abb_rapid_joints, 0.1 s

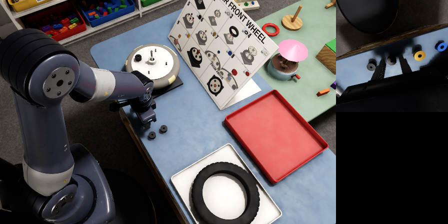R joints -21 30 110 0 41 21, 384 125 19, -1 0 -100, 0 100 0, 39. Torso joints 412. Base. Camera 249 -266 843, 24 41 -88, 86 -51 0
MoveAbsJ [-20.9,29.7,110.1,0.2,40.6,20.6], vmax, fine, tool0;
g_MoveTo 38.9;
Set_torso [412.1];
Set_base [0.0,0.0,0.0];

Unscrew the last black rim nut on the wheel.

MoveAbsJ [-21.2,26.9,109.0,0.1,44.4,22.4], vmax, fine, tool0;
Set_base [0.0,0.1,0.0];
